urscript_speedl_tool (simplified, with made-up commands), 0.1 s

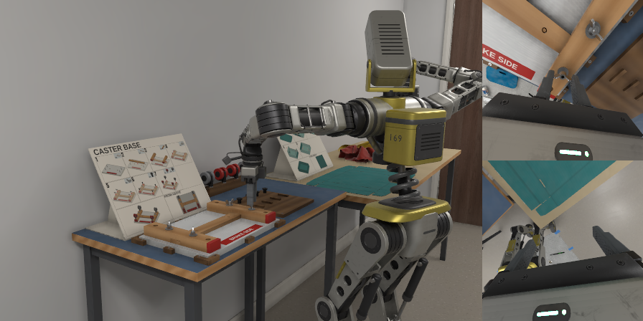R 693 188 1976, 0 100 0, 84 0 54, 110. L 37 426 1491, -1 100 0, 25 0 97, 33. Base. Camera 506, 0 19 98, 100 0 0

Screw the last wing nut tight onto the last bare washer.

right: speedl(in_tool([0.000, 0.000, 0.000, 0.00, 0.00, 0.00]), a=5)
right: rq_move(0)
left: speedl(in_tool([-0.003, -0.002, 0.017, -0.02, -0.03, 1.10]), a=5)
left: rq_move(202)
set_base([0.000, 0.000, 0.00])
